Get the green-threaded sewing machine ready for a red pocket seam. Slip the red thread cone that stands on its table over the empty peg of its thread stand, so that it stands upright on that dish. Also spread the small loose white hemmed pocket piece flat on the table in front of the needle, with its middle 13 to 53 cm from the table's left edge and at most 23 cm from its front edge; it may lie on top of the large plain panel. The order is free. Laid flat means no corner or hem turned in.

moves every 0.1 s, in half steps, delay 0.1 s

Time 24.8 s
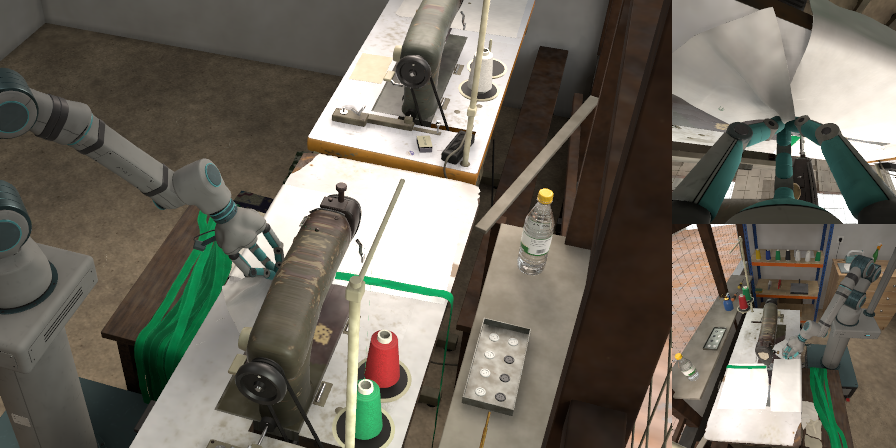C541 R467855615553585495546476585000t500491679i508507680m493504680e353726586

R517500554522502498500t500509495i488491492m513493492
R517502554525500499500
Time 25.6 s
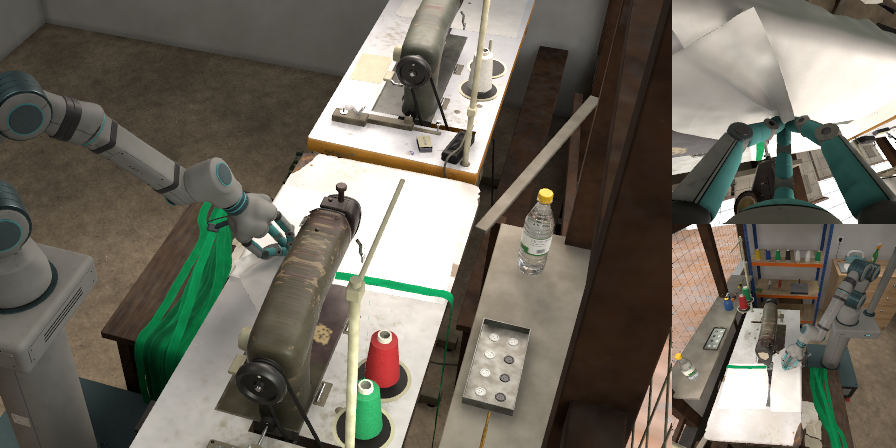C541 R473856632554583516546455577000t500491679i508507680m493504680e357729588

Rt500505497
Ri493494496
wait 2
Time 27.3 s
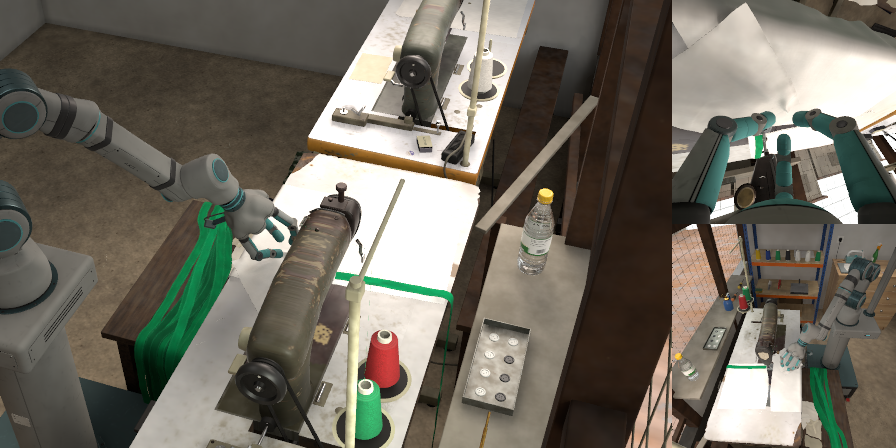C541 R470851634554583516546455577029t500476679i521512679m479512679e354726587

R465442518t500490500i509505500m491505500
R464436520t500478500i519511500m481511500
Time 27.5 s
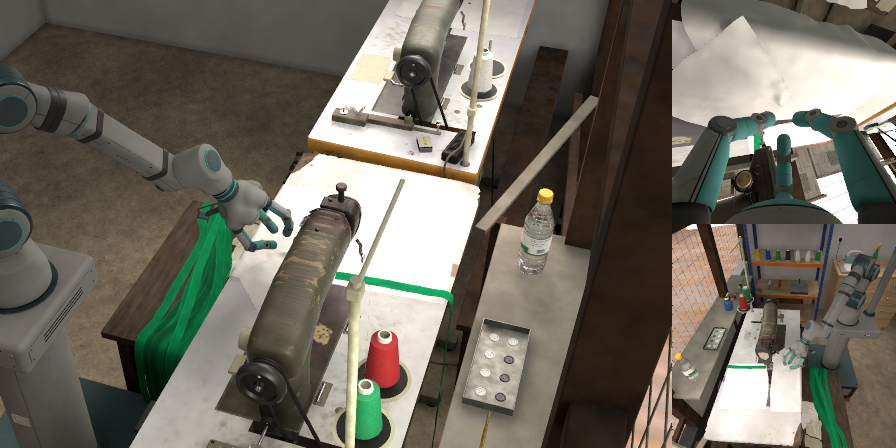C541 R466844636554582516546455577033t500474679i523513679m477513679e350722585

R465432524t500477500i520512500m480512500
R469430523
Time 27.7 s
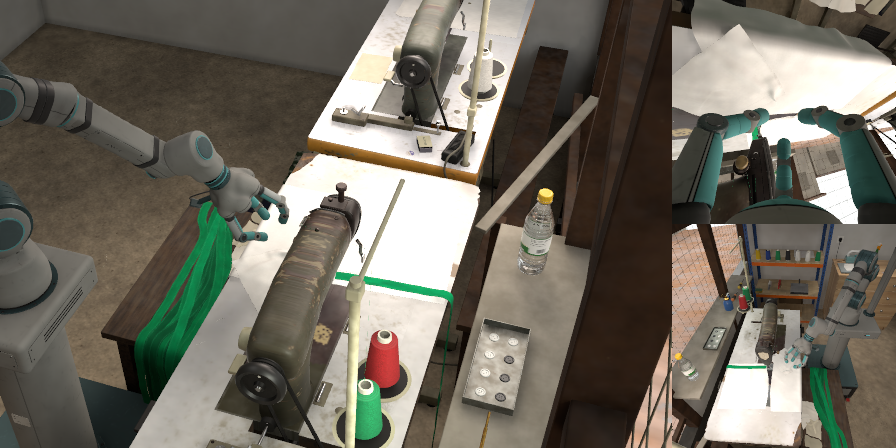C541 R462837638554582517546455576065t500457679i536521679m464521679e346717583

R472438520i507504500m493504500
R479452516
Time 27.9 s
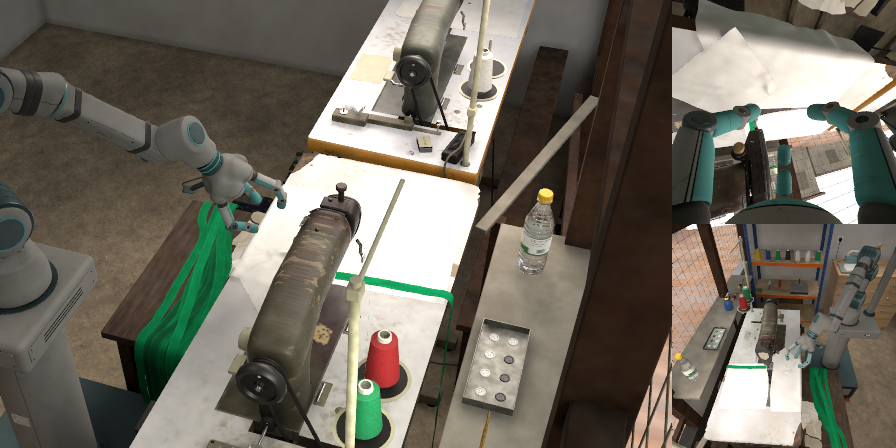C541 R459830640554582517546455577078t500451679i542524679m458524679e342714581

R488470509t500499500
R495488504
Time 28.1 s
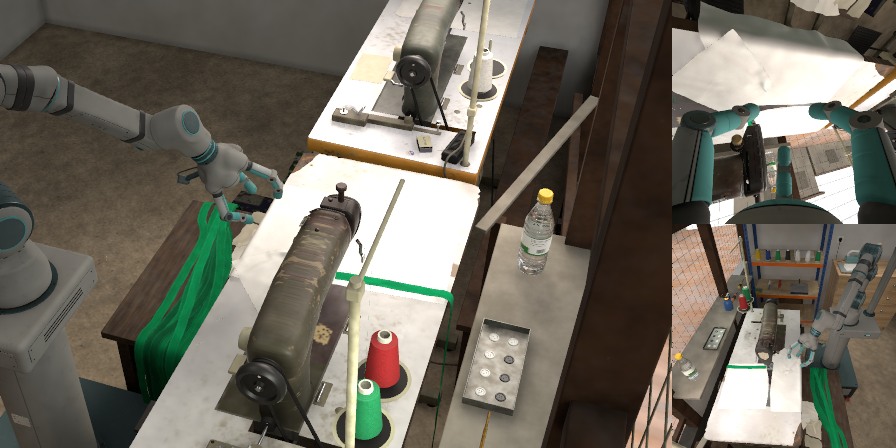C541 R457826641554583516546455577079t500451679i543525679m457525679e341712580

hold
hold
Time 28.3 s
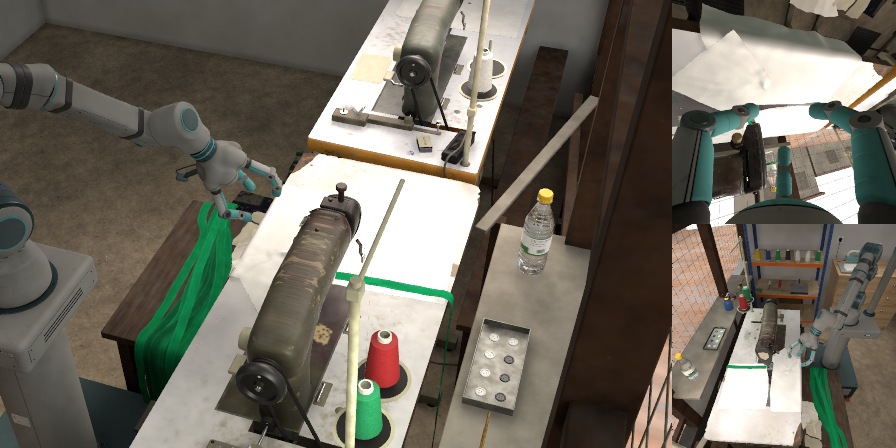C541 R457826641554583516546455577079t500450679i543525679m457525679e341712580

hold
hold
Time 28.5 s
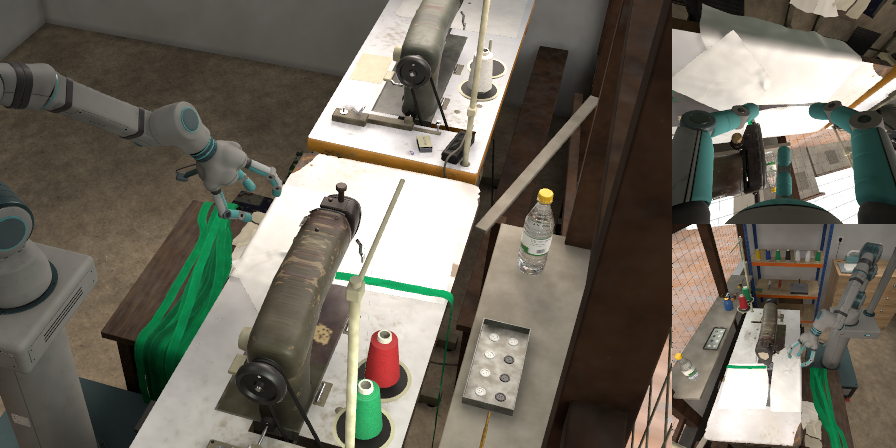C541 R457826641554583516546455577079t500450679i543525679m457525679e341712580

hold
hold
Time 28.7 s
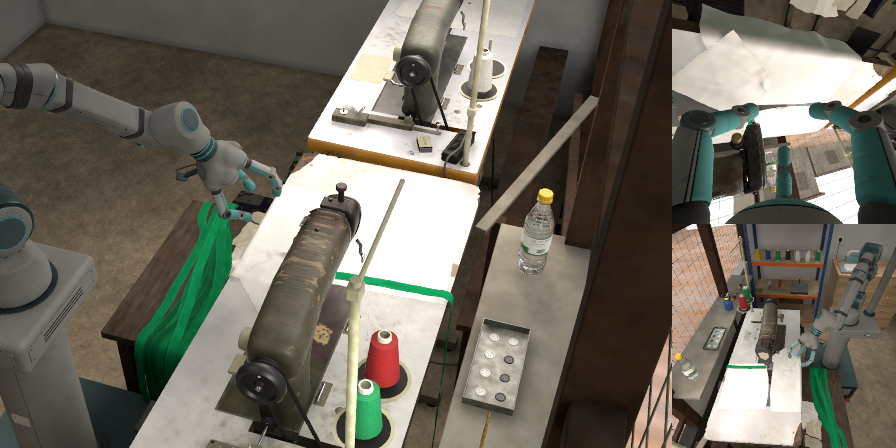C541 R457826641554583516546455577079t500450679i543525679m457525679e341712580

hold
hold
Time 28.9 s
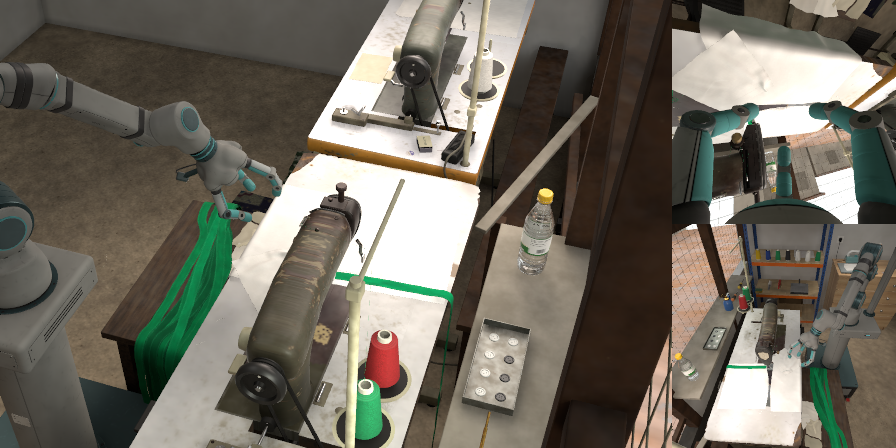C541 R457826641554583516546455577079t500450679i543525679m457525679e341712580

done
